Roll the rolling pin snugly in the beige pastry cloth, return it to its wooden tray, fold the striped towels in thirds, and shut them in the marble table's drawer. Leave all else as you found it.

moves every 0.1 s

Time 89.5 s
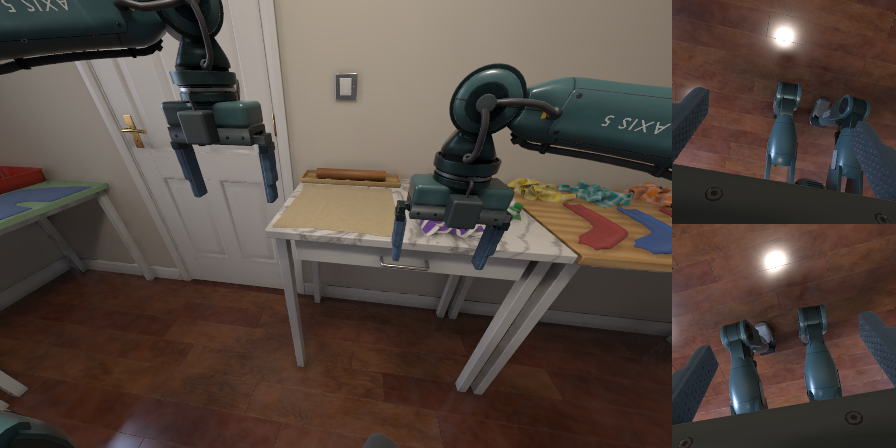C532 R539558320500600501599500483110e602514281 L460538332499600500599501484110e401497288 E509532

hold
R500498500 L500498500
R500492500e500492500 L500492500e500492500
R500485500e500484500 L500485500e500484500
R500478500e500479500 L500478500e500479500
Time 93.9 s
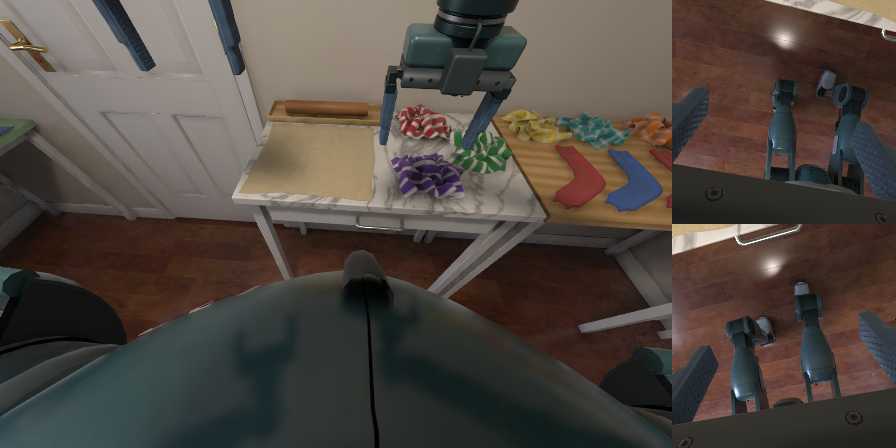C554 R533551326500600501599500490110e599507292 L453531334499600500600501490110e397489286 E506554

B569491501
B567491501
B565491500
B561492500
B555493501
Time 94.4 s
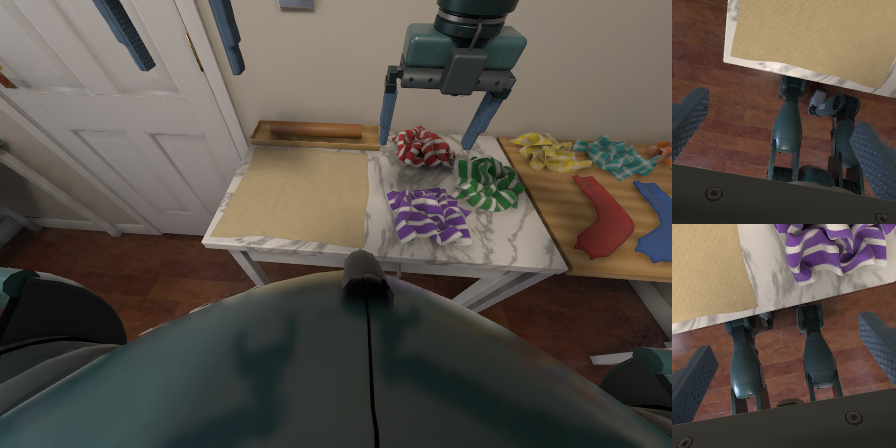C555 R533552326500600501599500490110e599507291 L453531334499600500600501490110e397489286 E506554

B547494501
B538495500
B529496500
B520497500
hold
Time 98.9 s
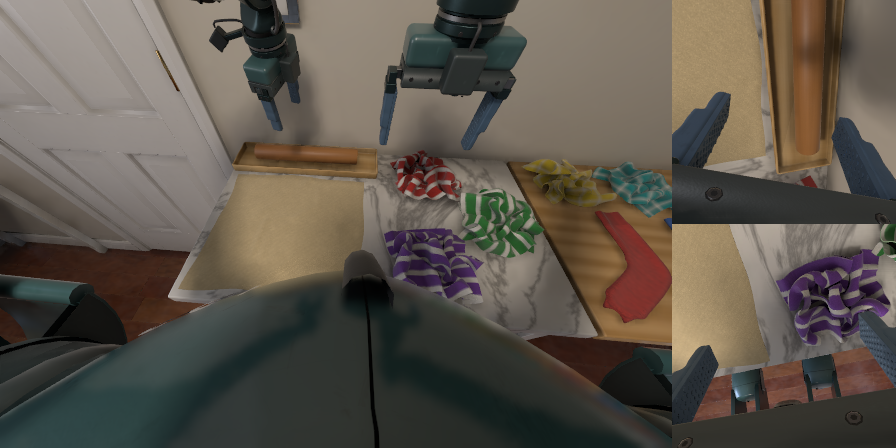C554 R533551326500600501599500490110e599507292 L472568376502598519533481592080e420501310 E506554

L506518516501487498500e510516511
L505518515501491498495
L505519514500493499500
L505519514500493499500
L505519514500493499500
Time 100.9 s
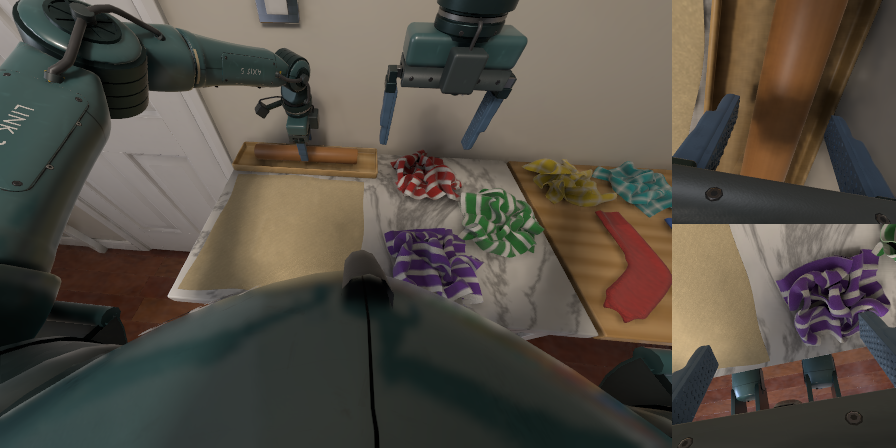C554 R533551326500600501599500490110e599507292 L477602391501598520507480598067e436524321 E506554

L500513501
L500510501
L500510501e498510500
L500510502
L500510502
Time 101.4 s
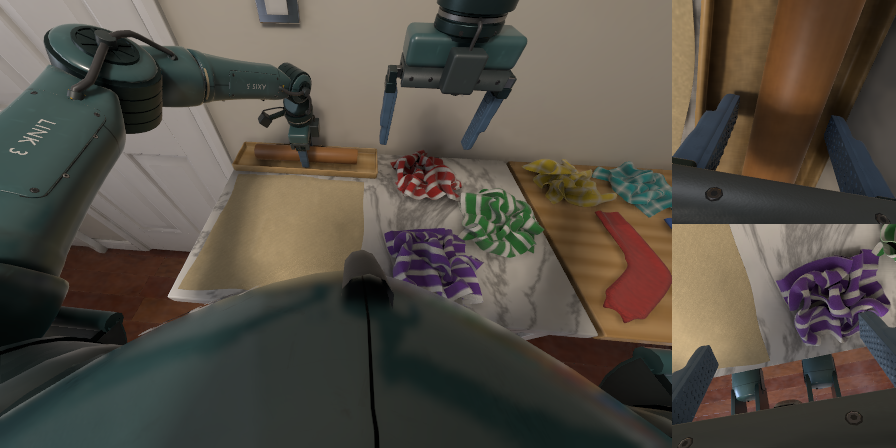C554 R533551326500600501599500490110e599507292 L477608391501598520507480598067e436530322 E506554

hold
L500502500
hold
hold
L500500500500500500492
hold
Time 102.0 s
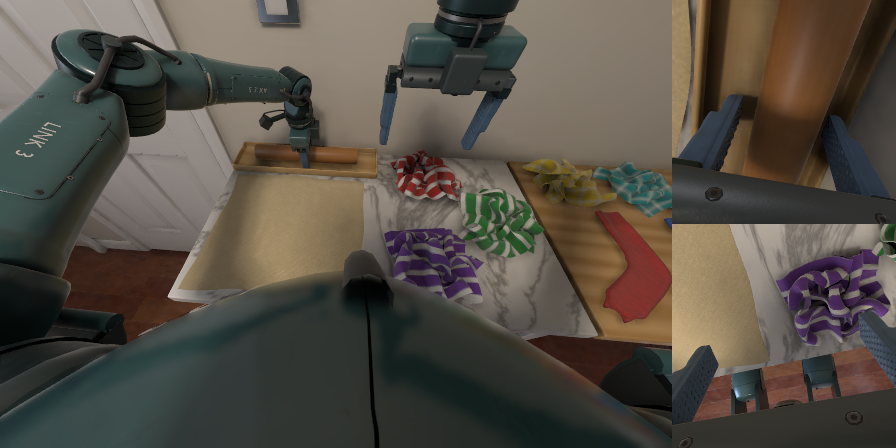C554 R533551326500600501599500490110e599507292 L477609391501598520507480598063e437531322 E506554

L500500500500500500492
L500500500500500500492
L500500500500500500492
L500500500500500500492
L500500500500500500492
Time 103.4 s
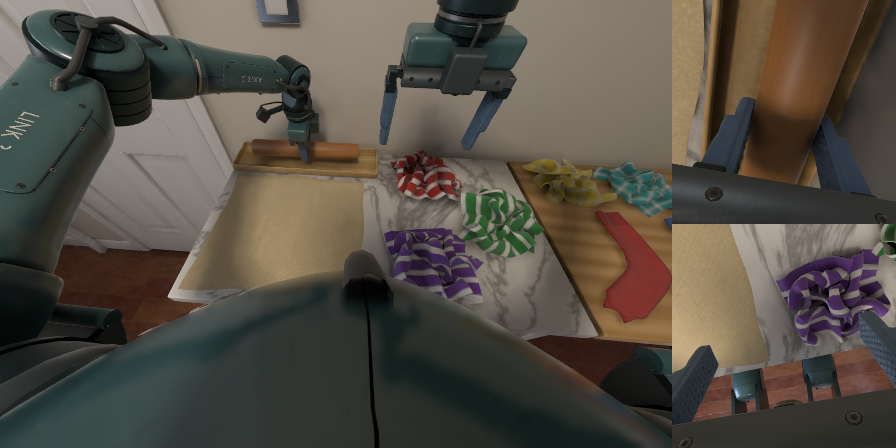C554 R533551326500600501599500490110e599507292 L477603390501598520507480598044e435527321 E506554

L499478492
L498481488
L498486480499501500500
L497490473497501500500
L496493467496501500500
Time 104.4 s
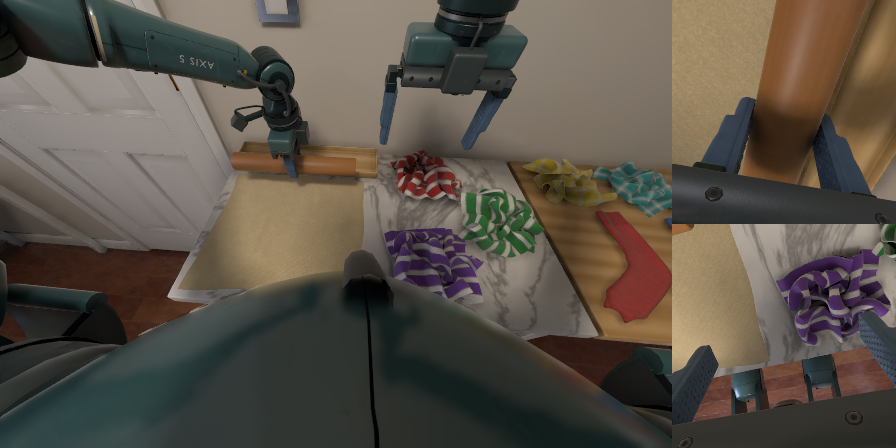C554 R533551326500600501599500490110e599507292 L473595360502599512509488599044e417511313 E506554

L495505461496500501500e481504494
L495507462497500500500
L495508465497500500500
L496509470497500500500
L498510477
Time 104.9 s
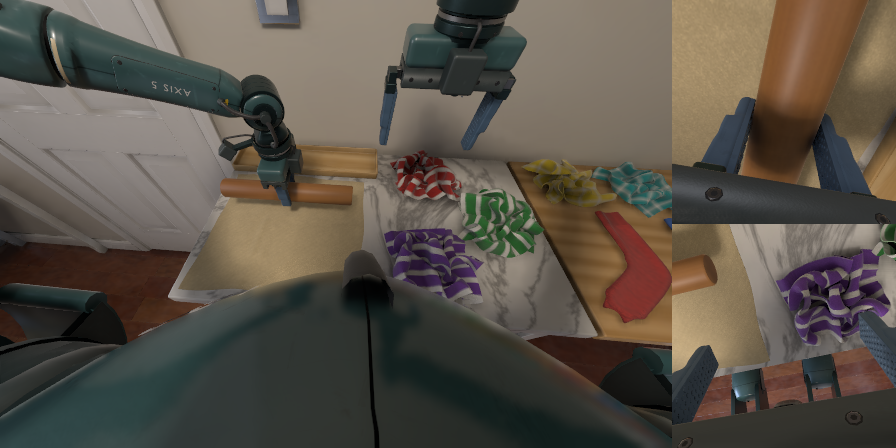C554 R533551326500600501599500490110e599507292 L471600342501600506508494599044e409512310 E506554

L498511484499500500500
L498513490e499509502
L499513495e497515503
L500513496e498514503
L500512496
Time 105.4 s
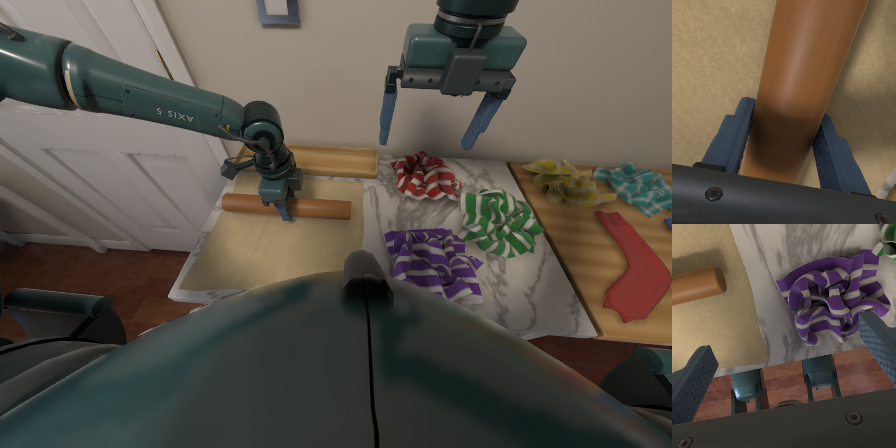C554 R533551326500600501599500490110e599507292 L470607338501600506508494599044e407518311 E506554

L500508497
L500502499
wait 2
L500500501
L500502501
L500504501
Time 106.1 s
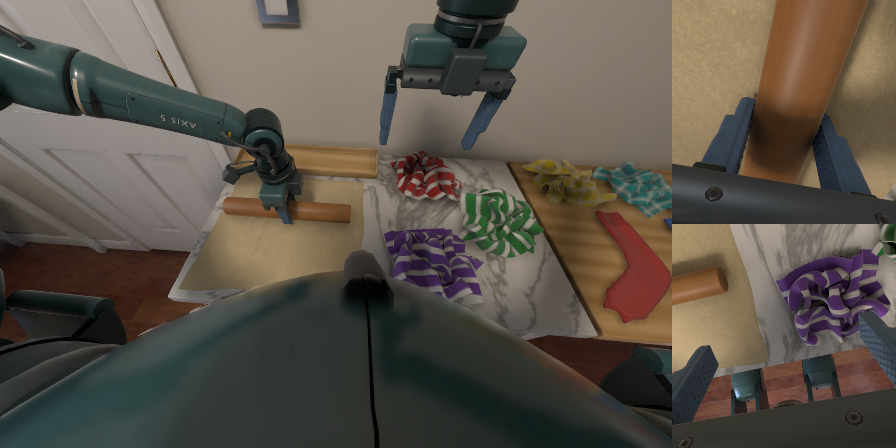C554 R533551326500600501599500490110e599507292 L470609337501600506508494599044e407519311 E506554

L500503500
L500501500
hold
hold
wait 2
L500500500500500500522
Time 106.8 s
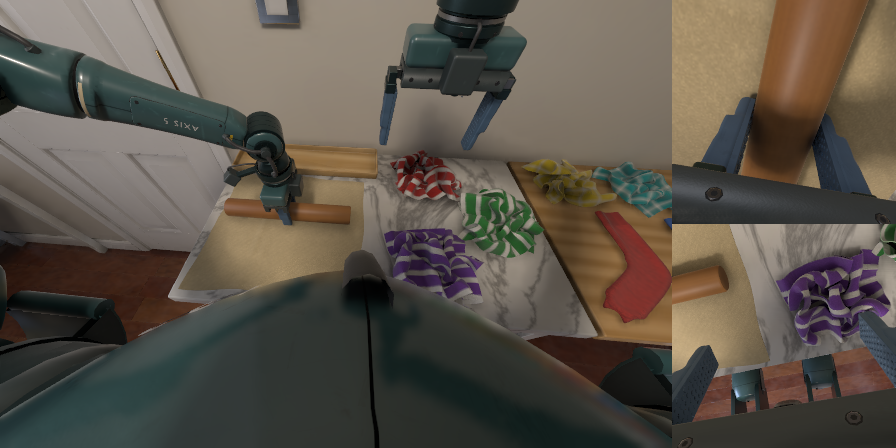C554 R533551326500600501599500490110e599507292 L470610338501600506508494599044e408520312 E506554

hold
hold
hold
hold
hold
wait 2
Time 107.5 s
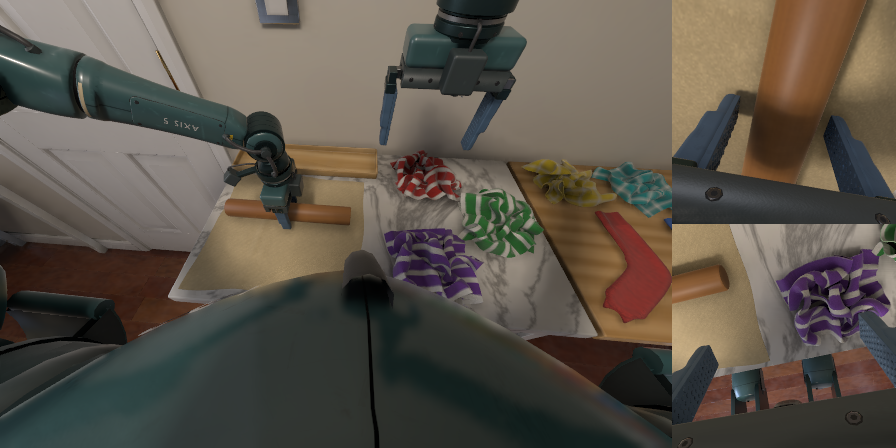C554 R533551326500600501599500490110e599507292 L470610338501600506509494599066e408520312 E506554

R495509506501500500493 L500490500
R490518512502500500487 L500479500
R488522515 L500474500
R488522515502500500493 L500475500
R488521515 L499477501
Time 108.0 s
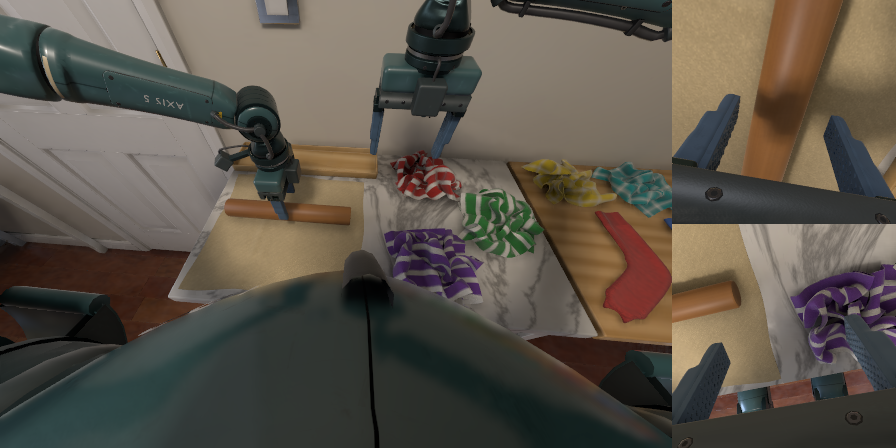C554 R528561332500600504599500490090e595511296 L470599338501600506508494599066e406516309 E506554

R489520515502501500496 L498480503500501501497
R489517514502501500500 L496486505500507501500
R488516513502500500495 L494490508501514501500
R487514513502500500500 L492494510501517502500
R488513512502500500496 L491497511502517502497e498499498
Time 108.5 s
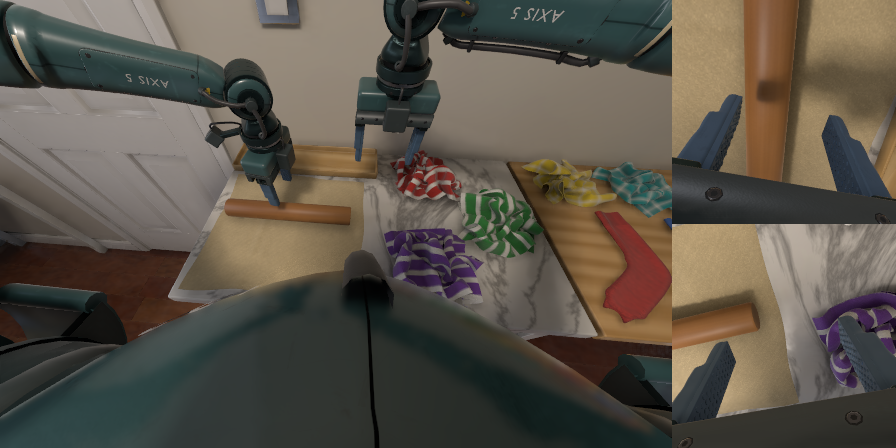C554 R522569339501600506599500489081e588515301 L468593341500600507525494597063e404514307 E506554

R489513512 L491499511502517502500e497500498
R488513512501500500495 L491498511502517502500e495500497
R488513512502500500500 L491498512501517501500e496502498
R488513512502500500496 L490498512501518501497
R488513512 L491498511502518502500
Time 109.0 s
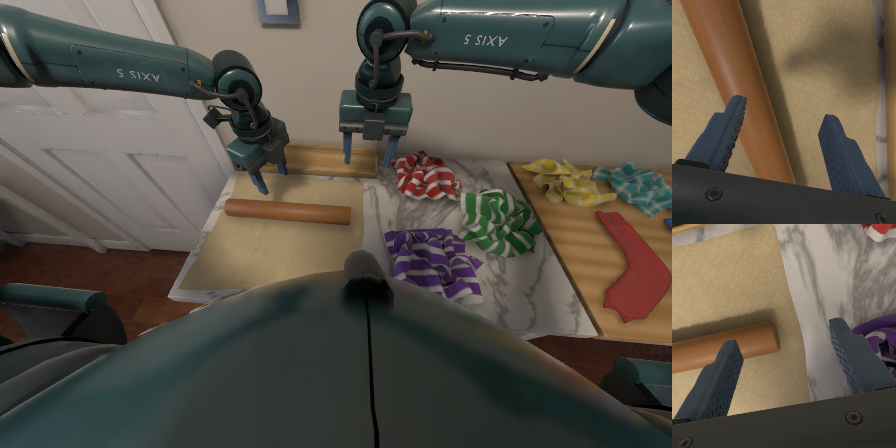C554 R516577346501600509599500489068e581518305 L462592347500600509557492582057e401514306 E506554

R488513512501500500495 L491499511502517502500
R488513512502500500500 L491499512502517502500
R488513512502500500496 L491498512501517502496
R488512512502500500500 L491498511501517502500
R488512512502500500496 L491498512502517502500
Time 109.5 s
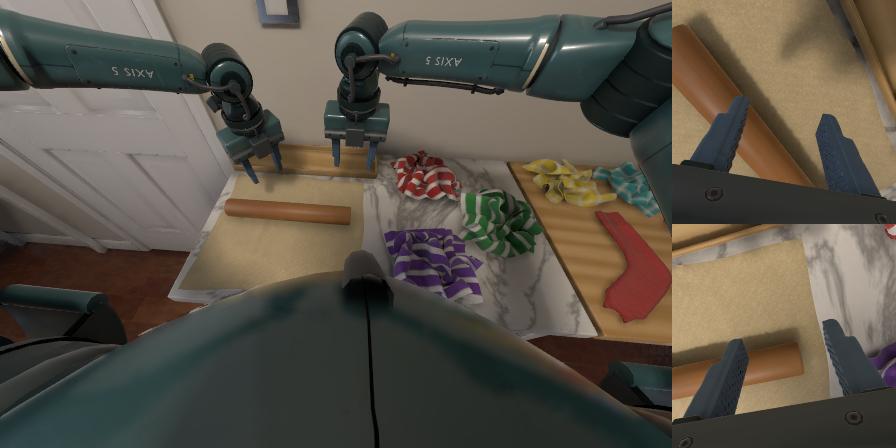C554 R509583352501599512599500489055e574522308 L458591353500599511580493560053e399516305 E506554

R488513512 L491498512502517501500
R488513513501500500495 L491498512502517501497
R489513512502500500500 L492500511502517502500e499499499
R490514511 L492502512501517502500
R491514511 L494506513501516502500
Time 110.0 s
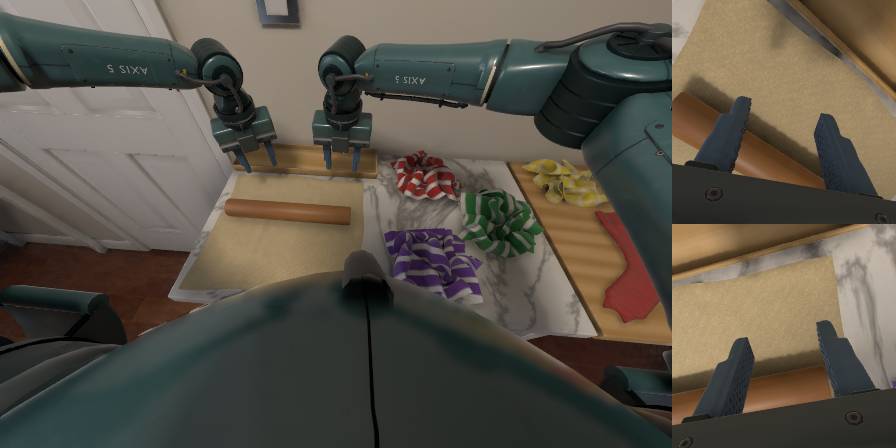C554 R504591359502599514599500489050e565527310 L453591360501599514594494532050e398517305 E506554

R492515511501499500500 L494511513502515502500
R494516510502499500500 L495513513502514502500
R496516510502499500497 L496514514502514502497
R496516510 L496516514502514502500
R496516510501500500500 L496517514502514502500
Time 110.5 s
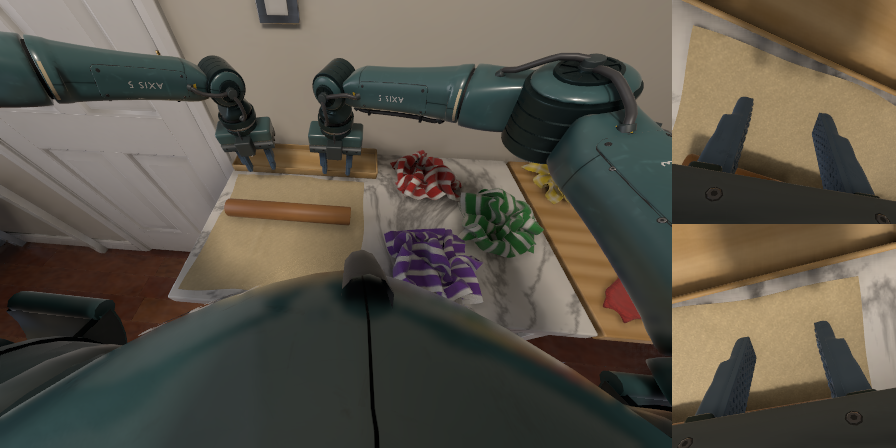C554 R501599364502599515600500490047e559532311 L450599367501599516600498506047e399521307 E506554

R495516509502500500500 L496516514502514502500
R496514509502499500500 L496515514501513502500
R497509506 L497509509501508502500
L499503503
hold
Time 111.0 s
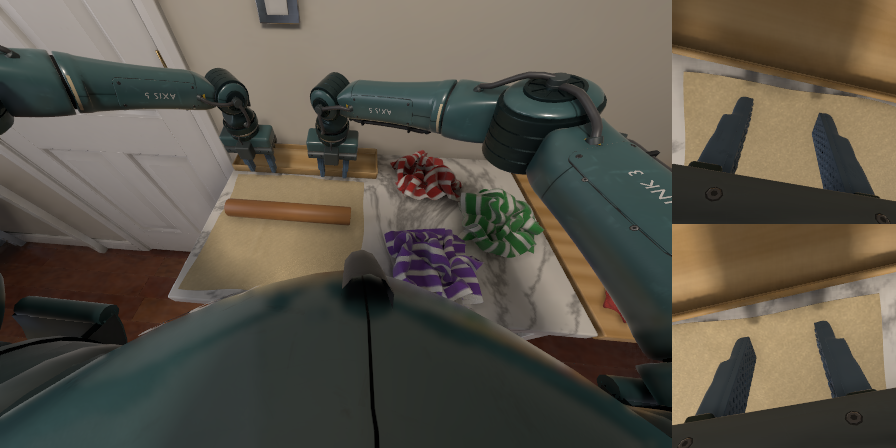C554 R499604367502598517600500491047e555536311 L449604371501598518600500491047e401525309 E506554

hold
R500506501 L500506499
R500512501 L500512499
R500515501 L500515498
R500514501 L500514498
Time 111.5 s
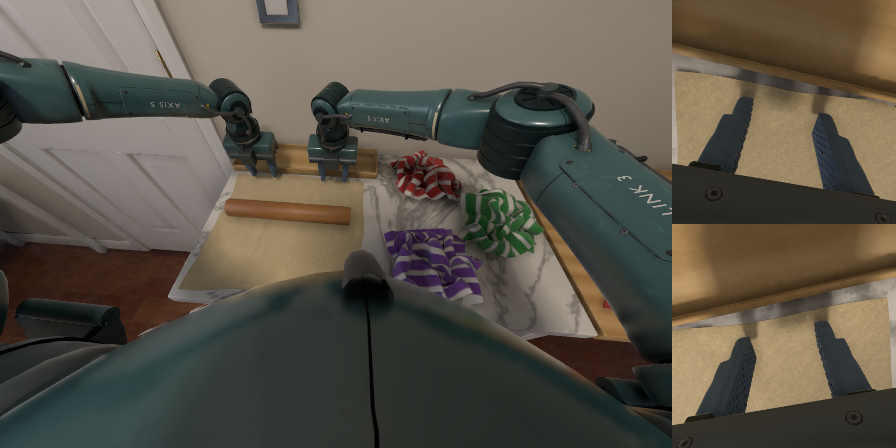C554 R499609367502598517600500491047e555538311 L449609371501598518600500491047e401527309 E506554

R500512500 L500512499
R500508500 L500509500
R500504500 L500504500
hold
hold
hold
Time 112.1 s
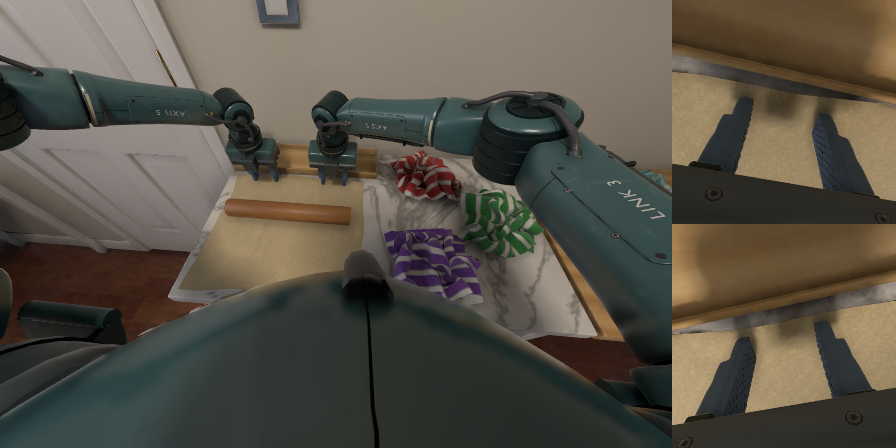C554 R499612368502598517600500491047e554541311 L449612370501598518600500491047e402528310 E506554

R500502500 L500501500
R500503500 L500503500
R500504500 L500504500
R500504500500500500497 L500504500
R500504500500500500509 L500503500500500499497
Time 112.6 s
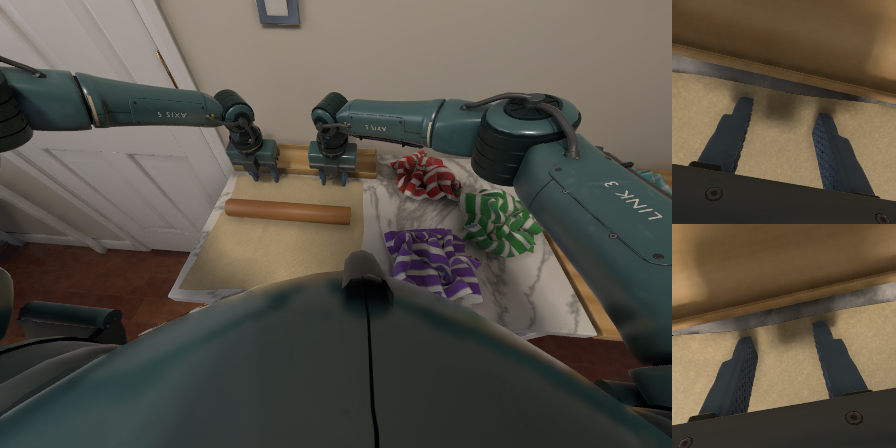C554 R499612368502598518600499491044e554541311 L449612371501598518600501491048e402529310 E506554

R500504500 L500503500499500499508
L500503500499500500490
hold
hold
L500503500500500499510
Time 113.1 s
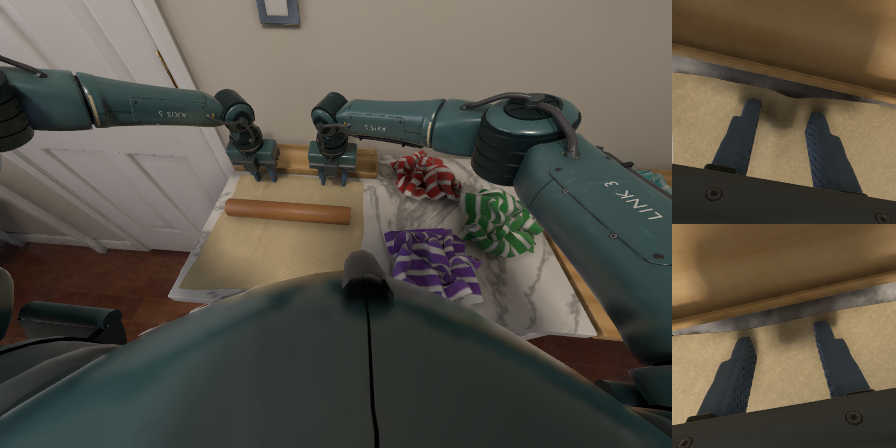C554 R499612368502598518600499491046e554541311 L449612371501598518600501491038e402529310 E506554

hold
hold
hold
R500504500500500500495 L500503500500500500495
R499504500 L501503500
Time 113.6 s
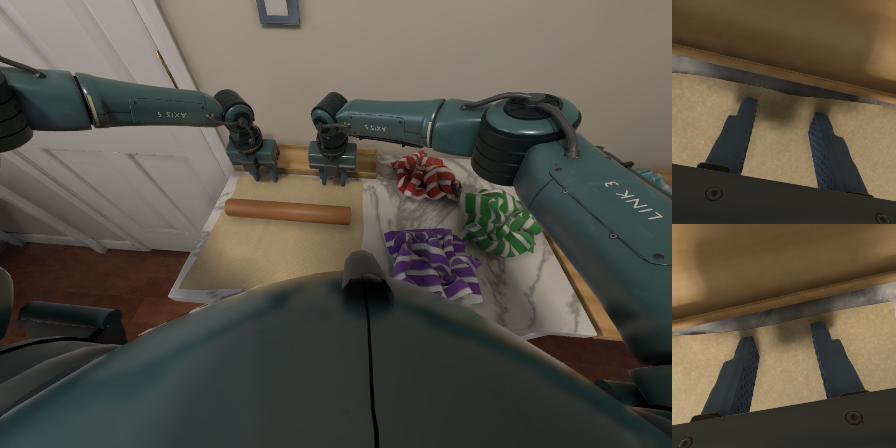C554 R499612368502598518600499491041e554541311 L449612371501598518600501491041e402529310 E506554

R497504500500500500495 L502503500499500500495
R497504501 L503503500
R497504501499500501496 L503503500500500499497
R497503500 L503503499500500499494
R497503500500500500496 L503503499500500499495
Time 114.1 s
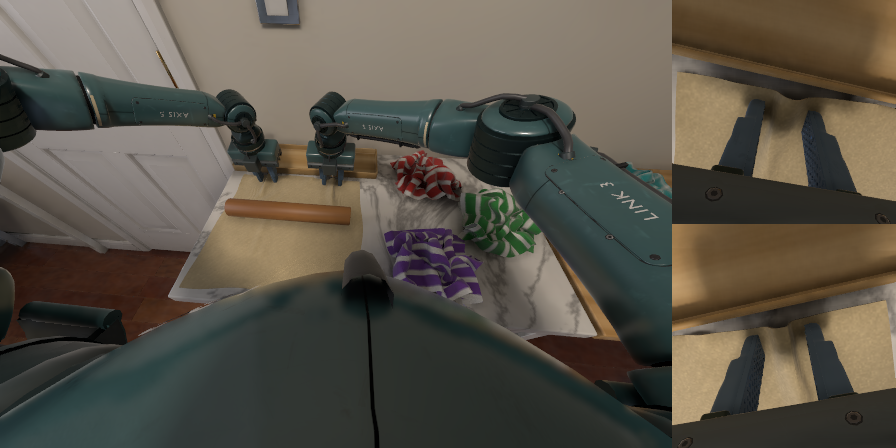C554 R498612368502598517600500491029e552541311 L451612371501598518600500491029e402529311 E506554

R496503500 L503503500499500500494
R496503500500500500495 L503503500
R497503501 L503502500500500500496
R498503501500500500496 L503502499
R497503500 L503502500500500499495
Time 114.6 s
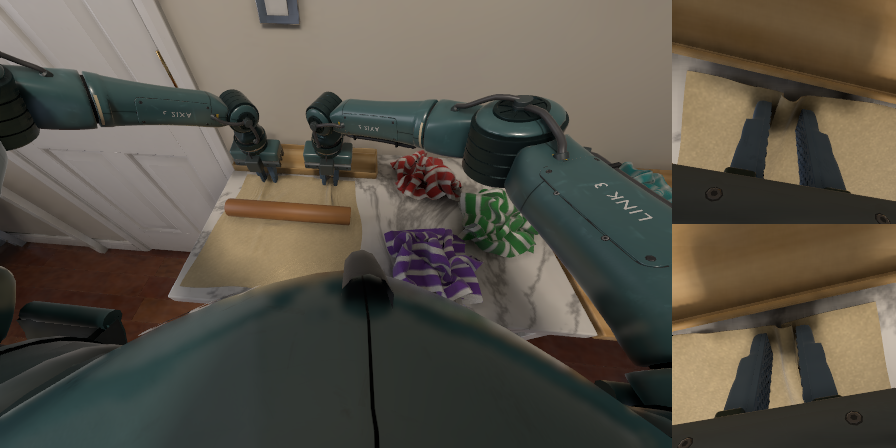C554 R497612368502598518600499491020e551541311 L452612370501598518600501492017e403529311 E506554

R497503500500500500496 L503502500
R497503500 L503502500500501500496
R497502501499500501496 L503502500e504497502
R497502500 L503502500
R498502500
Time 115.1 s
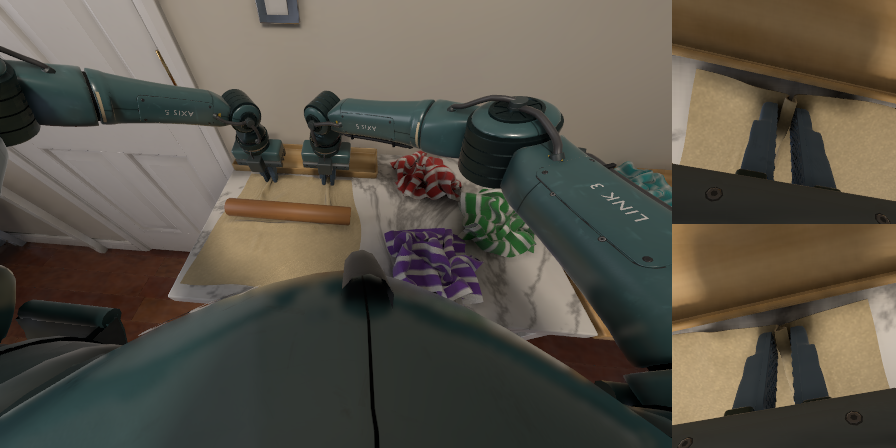C554 R496612368502599517600500491012e550542310 L453612370501598518600501491012e404528312 E506554

hold
R499502500500500500496 L501502500500500499496
hold
R500502500500500500497 L500502500499500500497
hold
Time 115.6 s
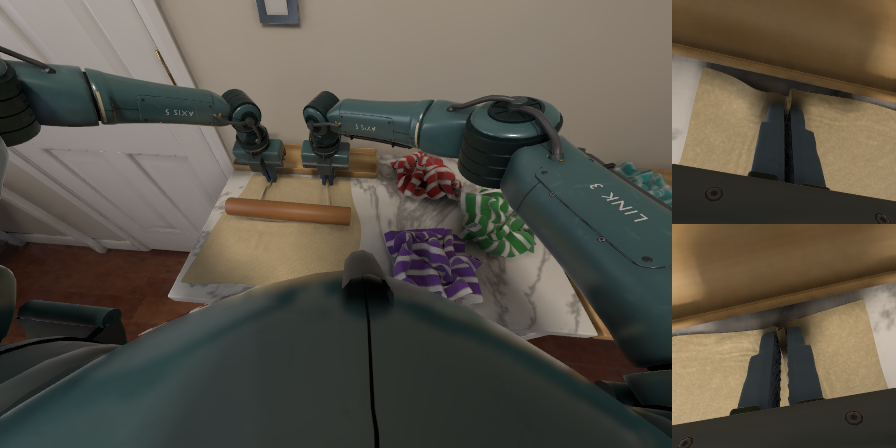C554 R495612368502598517600500492008e549542310 L453612370502598517600500491003e404528312 E506554

hold
hold
L500502500500500500497
hold
hold
R500496497 L499496498500500500504
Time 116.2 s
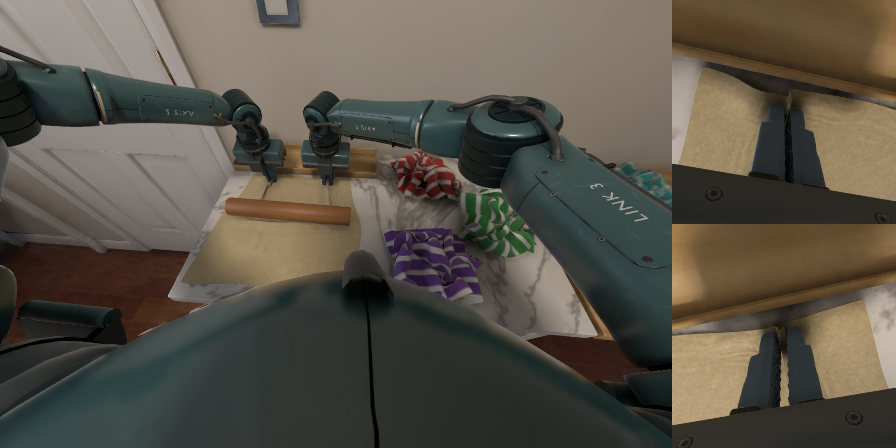C554 R495612368502598517600500492008e549542310 L454612370502598517600500491002e404528312 E506554

R500490494 L498489495
R500485492 L498485494
R500485491 L499484494
R500486491 L499485494
R499485491 L499485493
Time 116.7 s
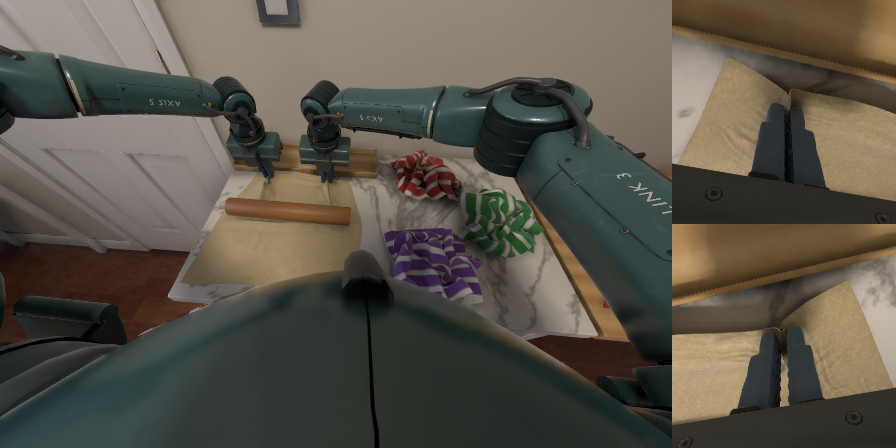C554 R495605364501598517600500491008e553537311 L453605367502598517600500491003e401524309 E506554

R499485491e504485500 L498485491
R500485491e505487500 L498485491
R500486490e505489500 L498486491
R500486489 L499486490
R500486489 L499485489
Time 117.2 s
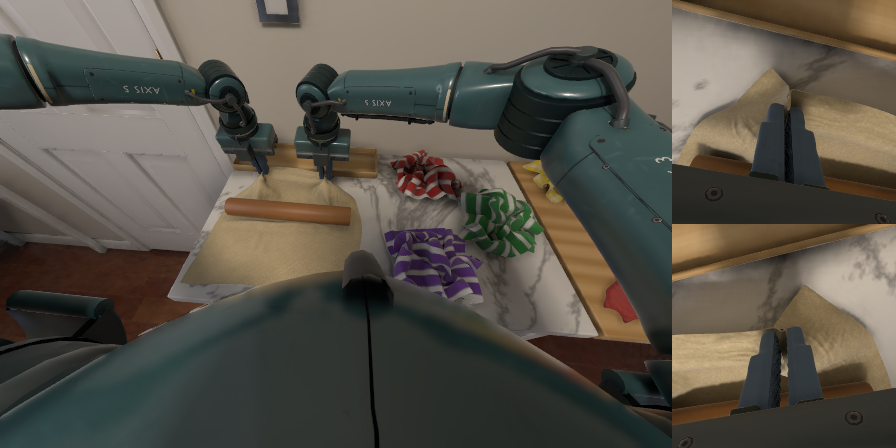C554 R494597359501598518600500492008e556530310 L453597362502598517600500491003e398520305 E506554

R500487488500501499500 L498486488
R499488487501500499500 L498489487501500500500
R499490485 L497490486502499500500
R499492484502500499500 L497491485502500500500
R500492484 L498492484502500501500
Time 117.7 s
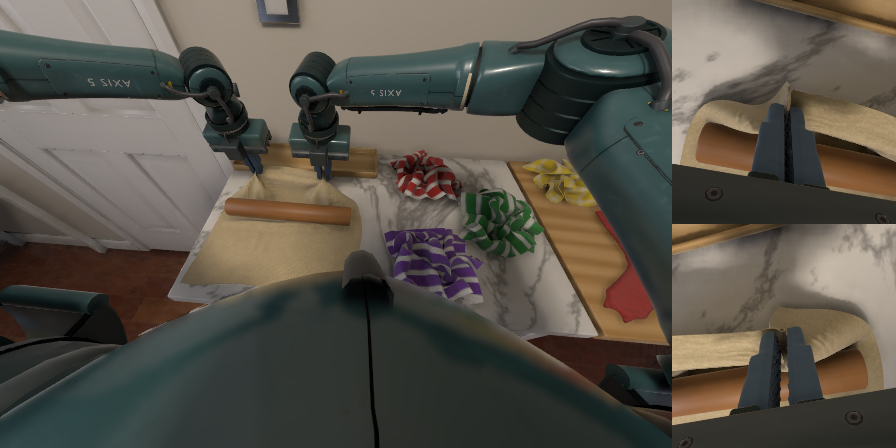C554 R493592352502598519600500491008e560525310 L452592356502598519600499491003e392518301 E506554

R500492483502500499500 L498493483502500501500e491493490
R500493483502500499500 L497493483503500500500
R499494483502500499500 L497494483
R499497482502501499500 L496497483502499500500
R500500481504501499500 L497500482504499500500
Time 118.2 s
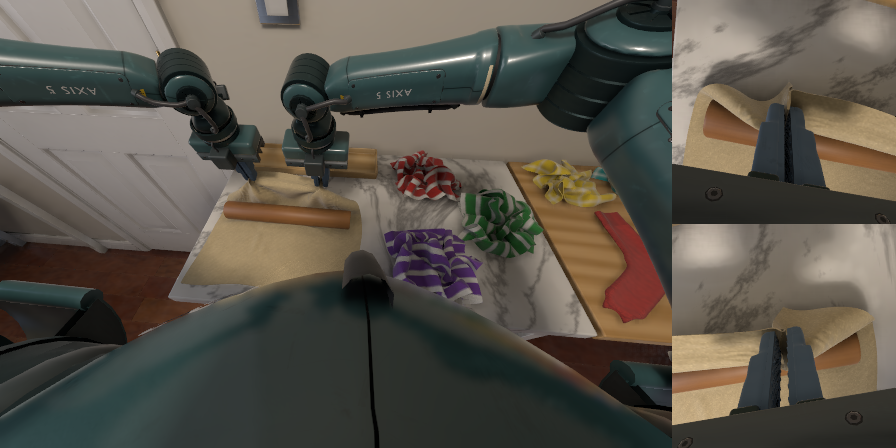C554 R492588343502597524600500491008e562521309 L451588346503597524600499491003e387517295 E506554

R500503481506500499500 L497503481506500500500
R499506480506500499500 L496506480506500500500
R499508480506500499500 L496508481506499500500
R500510481506500499500 L496509481506499500500
R500510482506500498500 L497510482506499500500
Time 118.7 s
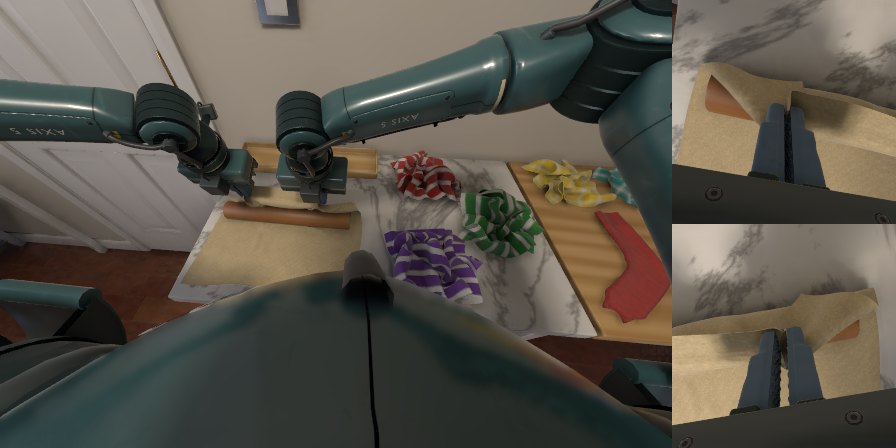C554 R491591333503594535600500491008e562519309 L450591336504594535600499491003e381520288 E506554

R500512485506501498500 L497512485507500500500e491515491
R500513488507501498500 L497513489507500500500e491517492
R501514490508500499500 L497514491508499499500e493514493
R501514492508500499500 L497514493508499499500e496511495
R501516493507500498500 L498515494508499500500e496516497
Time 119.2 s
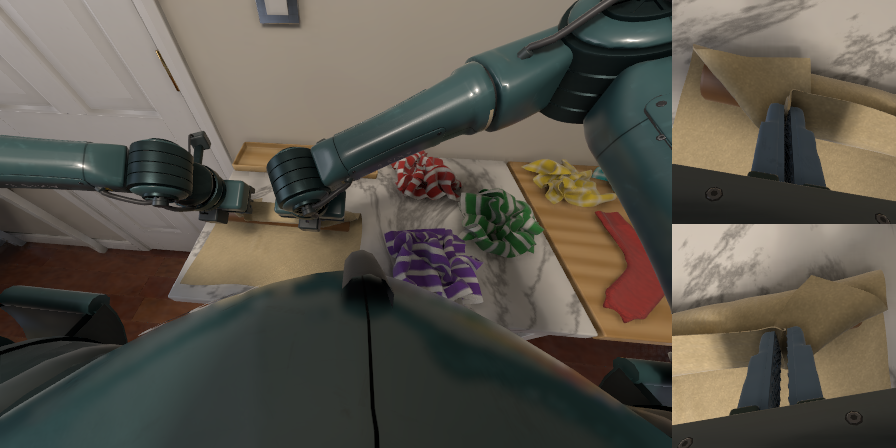C554 R490597326504588547600500491008e557519309 L449597330506588547600499490003e377527285 E506554

R501517495508500498500 L498516495508499500500e495518497
R502517497509501498500 L498516498509499499500e498517498
R502517499509501498500 L498517500509499499500e497518498
R502519500509500498500 L498519501509499500500
R502519501508500498500 L498519502509499500500e501518500
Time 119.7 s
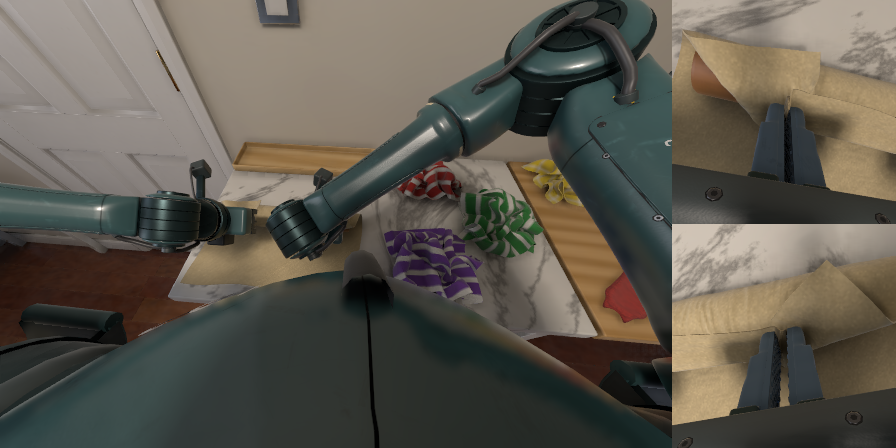C554 R490605325506579561600500491008e549523310 L449605328507579560600499490003e376536284 E506554

R502514502505500499500 L498514502e499512500
hold
L498501501
hold
R501502500
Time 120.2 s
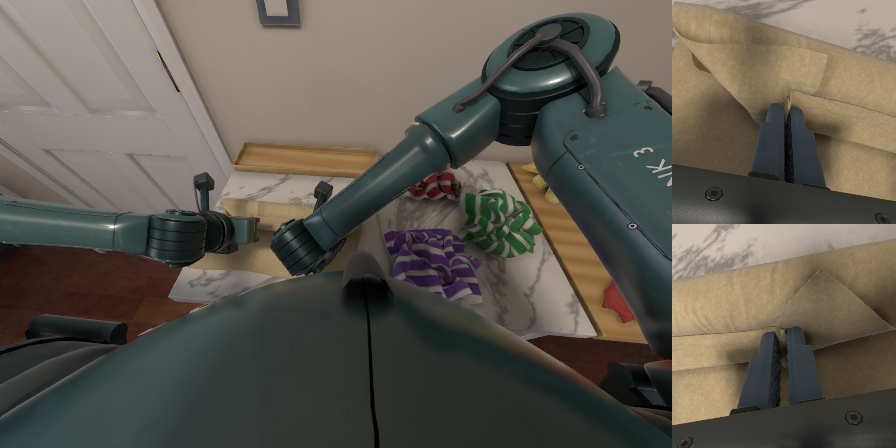C554 R490608325505576564600500492008e547525309 L449608328507577564600499490003e376539284 E506554

R501502500500501499500
hold
R502501501500501499504 L498502501500499500510
R503501500 L497502501500499500509
R502502500499501499506 L497502500500500501512
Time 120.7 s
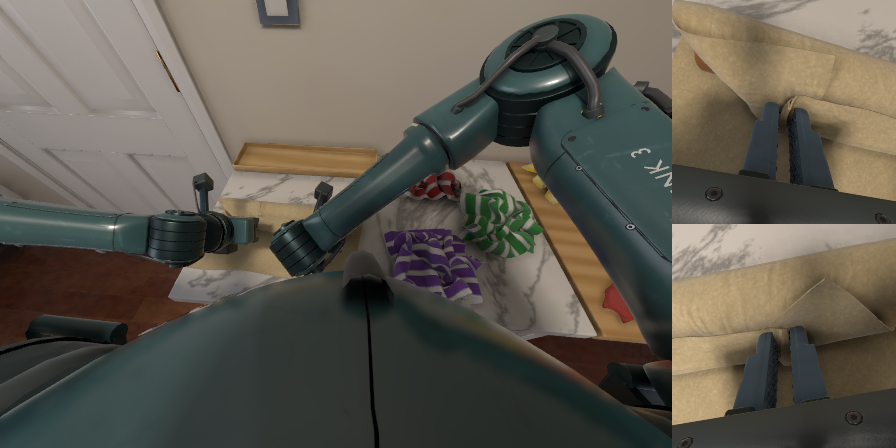C554 R491609325507576564600499491012e547526309 L449609329507577564600499491012e376539283 E506554

R502502499
R501502499500500500506 L498502499500500500507
R502502499
R502502499500500500505 L498502499500500500505
R502501499 L498502500
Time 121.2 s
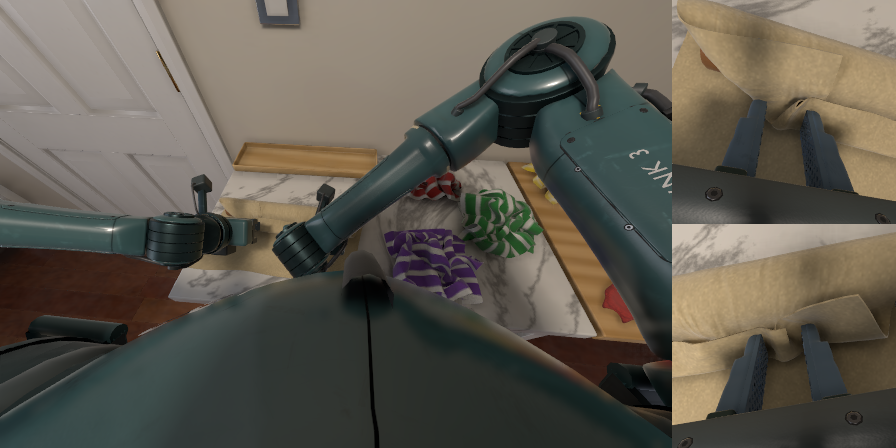C554 R492610325507576564600499490028e547526310 L448609328507577564600499491028e375540282 E506554

R501501498500500500506 L498502499500500500506
R501501498 L498501499
R501501498 L499500498
R501499497 L499500498
R501498496
